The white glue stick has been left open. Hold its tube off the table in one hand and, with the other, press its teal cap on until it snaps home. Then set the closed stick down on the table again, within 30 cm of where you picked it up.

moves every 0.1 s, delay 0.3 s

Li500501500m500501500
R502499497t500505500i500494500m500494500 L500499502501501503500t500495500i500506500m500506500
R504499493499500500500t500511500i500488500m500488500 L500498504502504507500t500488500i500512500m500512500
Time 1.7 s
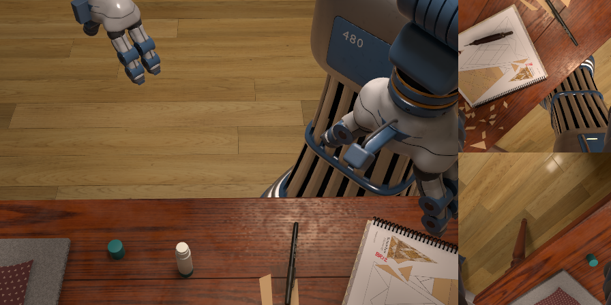C552 R455624406500600500571500429115t500428616i515570617m485570617e497535461 L543605333500600500429500571115t500572616i515429617m485429617e598519377

R508498485498501501500t500511500i500489500m500489500 L501496508505508515500t500488500i500511500m500511500
R512497476497501502500t500510499i500490499m500490499 L501493512508512524500t500489499i500511499m500511499
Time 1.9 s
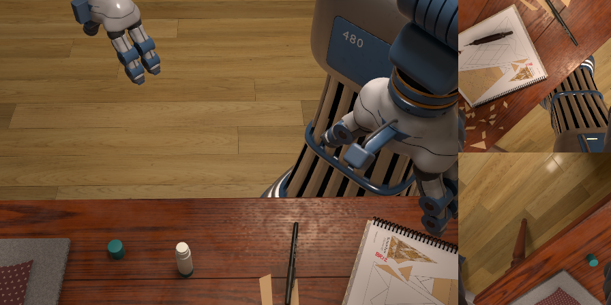C552 R455624406500600500571500429115t500429616i515569618m485569618e497535461 L543605333498600501430498571115t500571616i515431618m485431618e599519377

R515496470496501502500t500510499i500490499m500490499 L501491514508515530500t500490499i500511499m500511499
R516496468496501502500t500511500i500489500m500489500 L501491515506515532500t500489500i500511500m500511500
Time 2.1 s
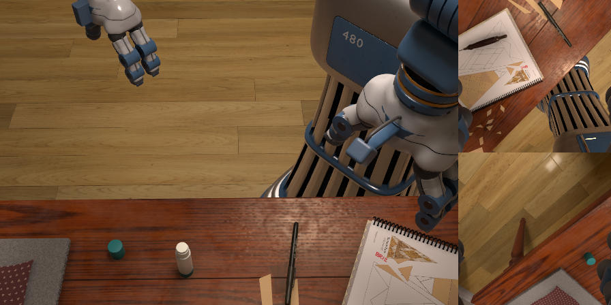C552 R457624403500600499570499429101t500437617i515561618m485561618e498535460 L543604335488599504434489575101t500563617i515439618m485439618e604518377

R515497469496501502500t500511500i500488500m500488500 L500492516504514533500t500488500i500512500m500512500
R514498469496501503500t500512500i500488500m500488500 L500492516503514534500t500488500i500512500m500512500
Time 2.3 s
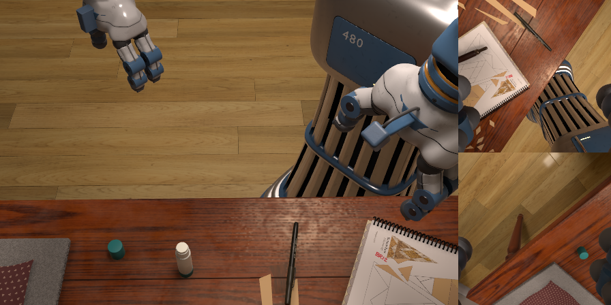C552 R460623396498600496570498428091t500442616i515555618m485555618e500535457 L543603338468594512447472580090t500557616i515445617m485445617e614517376

R515498468496501502500t500511500i500488500m500488500 L501492515502513535500t500488500i500512500m500512500
R516498468496501502500t500511500i500488500m500488500 L501492515501511536500t500488500i500512500m500512500
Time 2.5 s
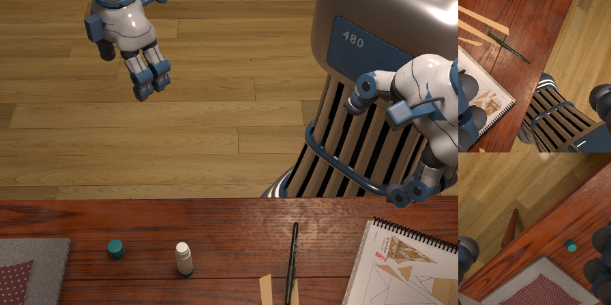C552 R464623389497600493569497428079t500448616i515549618m485549618e501535453 L543601341448583519464459584077t500551616i515451617m485451617e623517374

R515498468495501502500t500502500i500498500m500498500 L500492515500509536500t500493500i500506500m500506500
R514499469495501502500t500509498i500493498m500493498 L499491515499507536500t500494499i500505499m500505499e543547476
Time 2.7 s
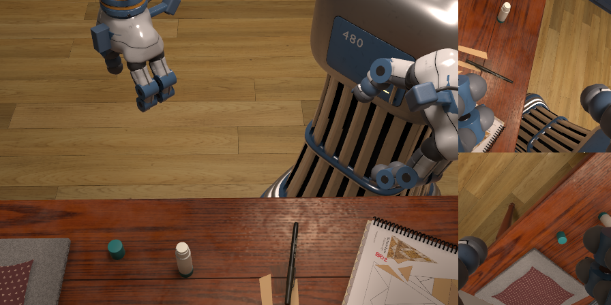C552 R467622383495599490569496428066t500455616i515543618m485543618e503536450 L543599345431568526485452586064t500544616i515458617m485458617e632521371

R514499469496501502500t500505500i500496500m500496500 L499491516498505537500t500498500i500502500m500502500
R515500468496501502500t500505499i500495499m500495499 L500492515497504537500t500497500i500502500m500502500
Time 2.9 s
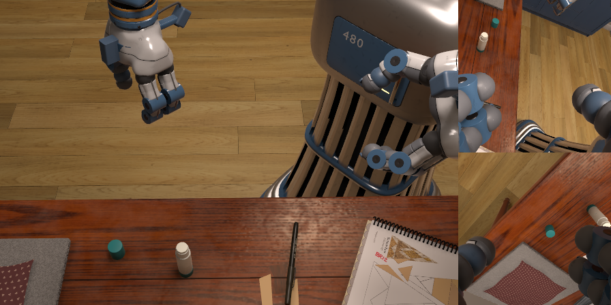C552 R470622375493599487568495427056t500459616i515538618m485538618e505537446 L543598348418548531503450587053t500538616i515463618m485463618e640528367

R515501468496501502500t500511497i500490498m500490498 L500492515497502537500t500491498i500507499m500507499
R514502469496501502500t500502500i500499500m500499500 L499491516497500537500t500498500i500502500m500502500
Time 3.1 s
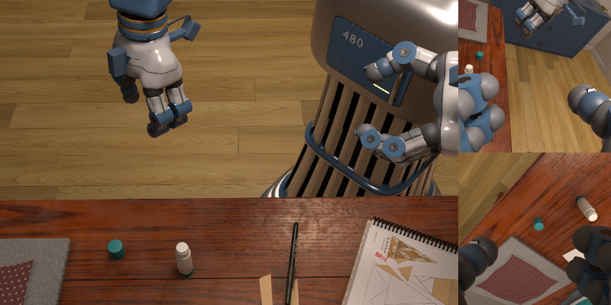C552 R474622369492598484568494427051t500463615i515536617m485536617e508539443 L543596351409526533520455587049t500536616i515465617m485465617e650540362

R513504469496501502500t500499501i500501501m500501501 L499491516497498537500t500496499i500504499m500504499
R513505469496501502500 L500492516497496536500t500491497i500508498m500508498
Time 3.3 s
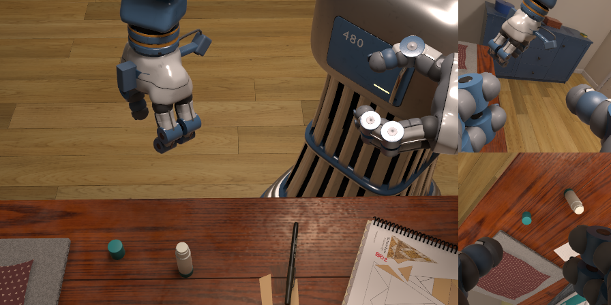C552 R477622362490598481567493426045t500466615i515533617m485533617e510541439 L543595354406501535532465588046t500534616i515466617m485466617e656555358

R512508472497501501500 L500493515498494533500t500501501i500500501m500500501
R509511476 L499494514499494530500t500503501i500499501m500499501
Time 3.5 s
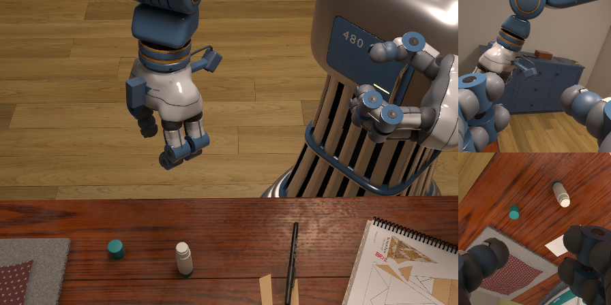C552 R480623355489597479567491426042t500467615i515532617m485532617e512544434 L542593358409477534539478589041t500532615i515468617m485468617e660573356

R505511483499500500500 L499496511499495523500
R502509491 L499497507500496514500
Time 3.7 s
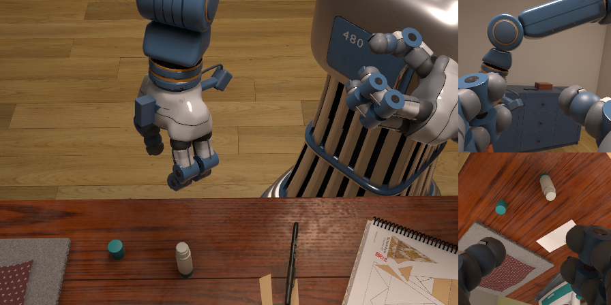C552 R483625348488596477566491426046t500465616i515533617m485533617e515548430 L542591361416455531539490591034t500528614i515472616m485472616e660591357

R501505497 L500498504500498507500
hold
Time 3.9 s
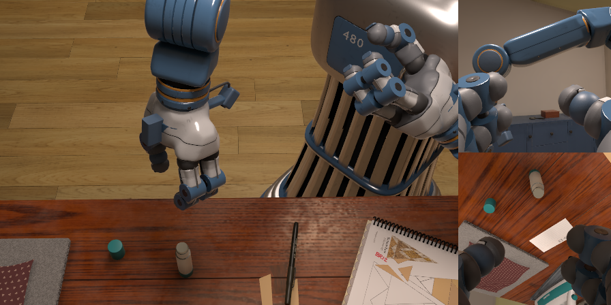C552 R484627344488596476566490426046t500465616i515533617m485533617e516553427 L542591363425441528536498593040t500532616i515470617m485470617e657603359

L500500501500500501500
R500500500
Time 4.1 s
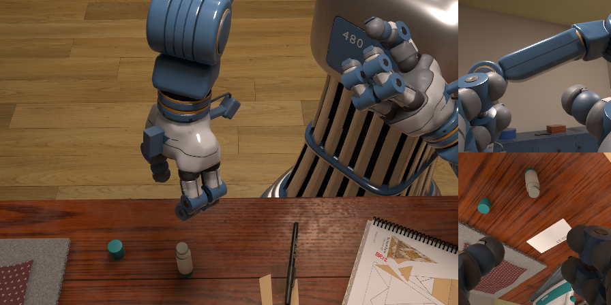C552 R484629343488596476566490426046t500465616i515533618m485533618e517555426 L542590364428436527535500594041t500533616i515469617m485469617e656607360

hold
R500502500 L500502500
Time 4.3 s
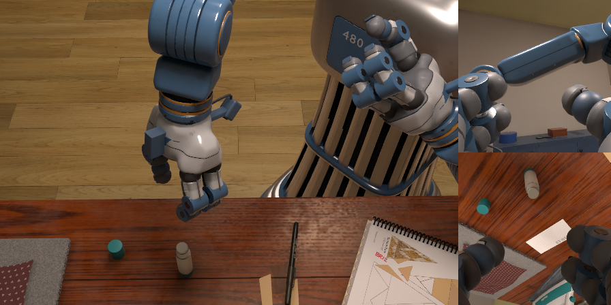C552 R484629343488596476566490426046t500465616i515533618m485533618e517555426 L542590364428436526535500594041t500533616i515469617m485469617e655608360

R500507500e500507501 L500508500e500509500
R500515501e500514501 L500516500e501517500
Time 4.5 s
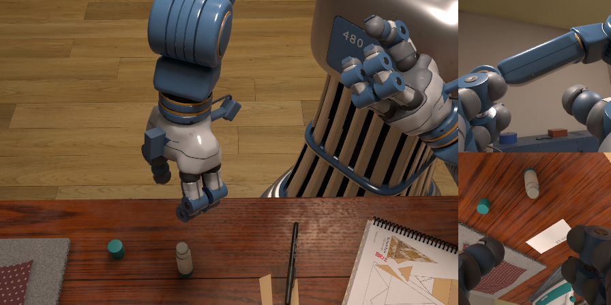C552 R484629343488596476566490426046t500465616i515533618m485533618e517555426 L542590364428435526535500594041t500533616i515469617m485469617e655608360

R501523501e500520500 L500522500e501522500
R501525500e500522500 L500525500e500522500
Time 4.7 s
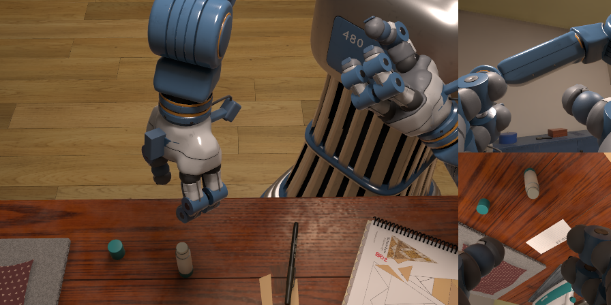C552 R484630343488596476566490426046t500465616i515533618m485533618e517556426 L542592364428436527535500594041t500533616i515469617m485469617e655609360

R500522500e500521500 L501522501e500521500
R500519500e500519500 L500519501e500519500
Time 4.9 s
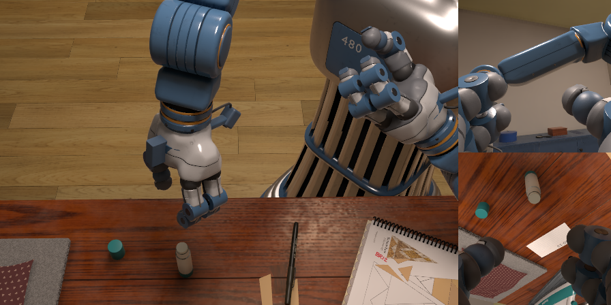C552 R484635343488596476566490426046t500465616i515533618m485533618e517561426 L541597364428436526535500594041t500533616i515469617m485469617e655614360

R500516500e500517501 L500516500e500517500
R500516500e500516501 L500516500e500517500
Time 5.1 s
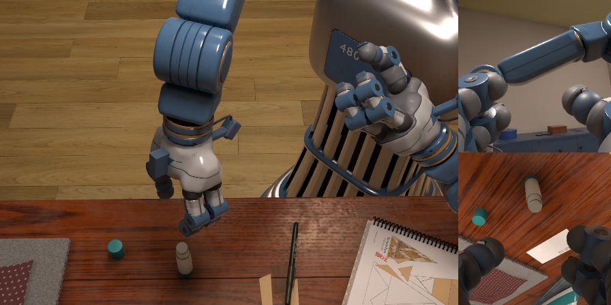C552 R484641343488596476566490426046t500465616i515533618m485533618e517566426 L542602364428436526535500594041t500533616i515469617m485469617e655619360

R500516500e500516501 L500516500e501516500
R501516500e500516501 L501516500e501516500
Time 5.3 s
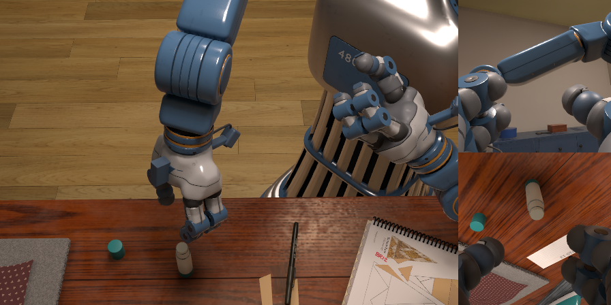C552 R484645343488596476566490426046t500465616i515533618m485533618e517569426 L541606364428436526535500594041t500533616i515469617m485469617e655623360

R500515500e500516501 L501515500e501516499
R500513501e501515501 L500513501e501516499
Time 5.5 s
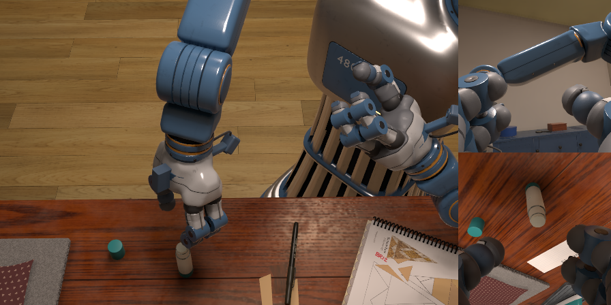C552 R484648343488596476566490426046t500465616i515533618m485533618e517573426 L541610364428436526535500594041t500533616i515469617m485469617e655626360

R500508501e501511501 L500508501e501512499
Le501505499
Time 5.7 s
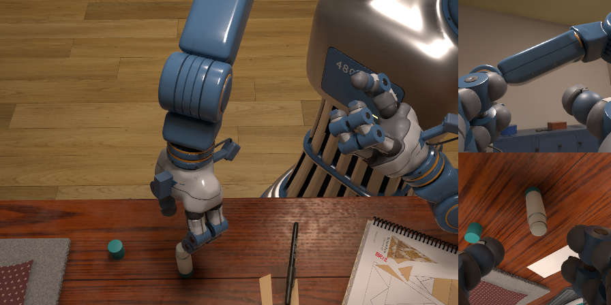C552 R484652343488596476566490426046t500465616i515533618m485533618e516577426 L542613364428436526535500594041t500533616i515469617m485469617e655630360

hold
hold
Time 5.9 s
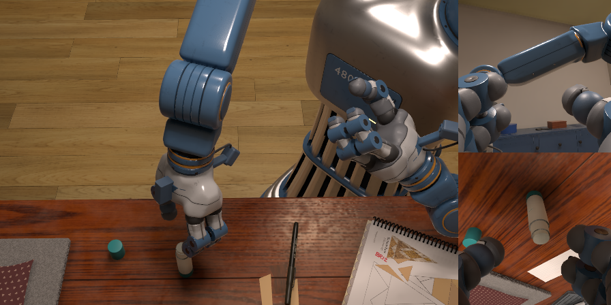C552 R484654344488596476566490426046t500465616i515533618m485533618e517580426 L541615364428436526535500594041t500533616i515469617m485469617e655633360

hold
R500501500t500501500i500499500m500499500 L500500500
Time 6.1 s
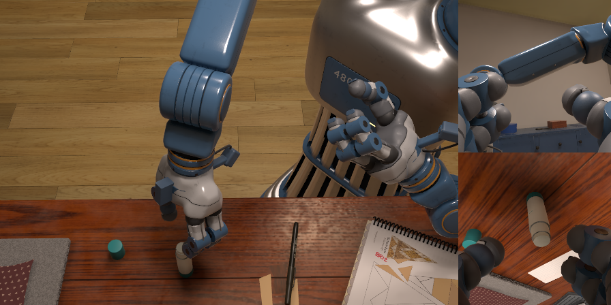C552 R484654343488596476566490426046t500465616i515533618m485533618e517580426 L542615364428436526535500594041t500533616i515469617m485469617e655633360

R500506499t500505500i500495500m500495500
R500512497
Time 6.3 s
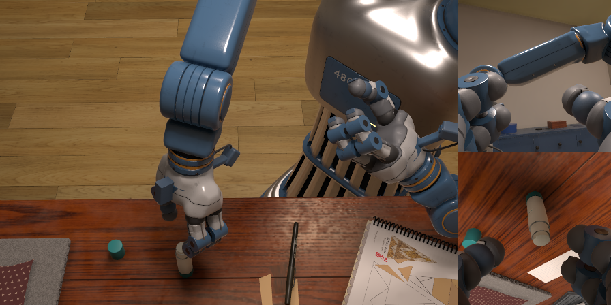C552 R484654343488596476566490426046t500465616i515533618m485533618e517580426 L542615364428436526535500594041t500533616i515469617m485469617e655633360

R499519495t500505500i500495500m500495500
R498523494t500505500i500495500m500495500
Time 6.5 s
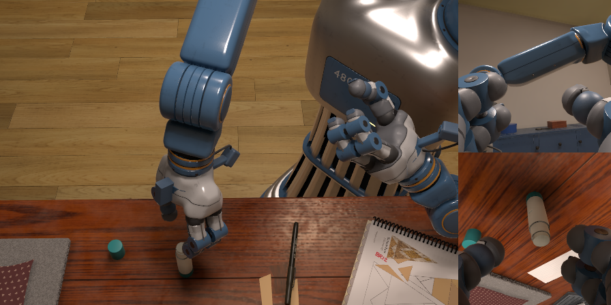C552 R484655343488596476566490426044t500466616i515533618m485533618e517581426 L542615364428436526535500594041t500533616i515469617m485469617e655633360

R498521495t500505500i500495500m500495500
R498517496t500505500i500495500m500495500
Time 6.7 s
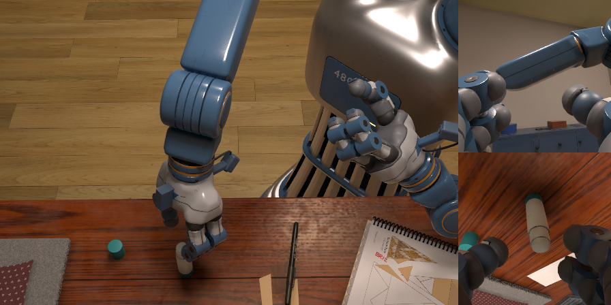C552 R484659342488596476566490426038t500469616i515529618m485529618e517584425 L542615364428436526535500594041t500533616i515469617m485469617e655633360

R499511498t500505500i500494500m500494500
R499507499t500505500i500494500m500494500
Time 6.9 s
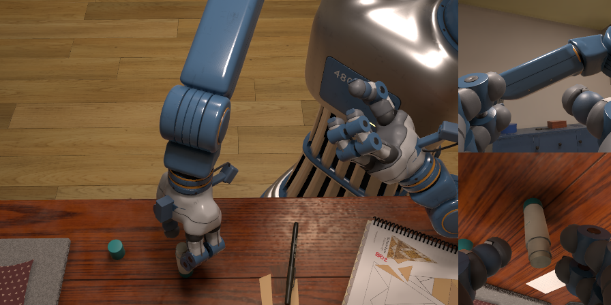C552 R484663341488596476566490426033t500472616i515527618m485527618e517590423 L542615364428436526535500594041t500533616i515469617m485469617e655633360

Rt500505500i500494500m500494500
R500501500t500505500i500494500m500494500
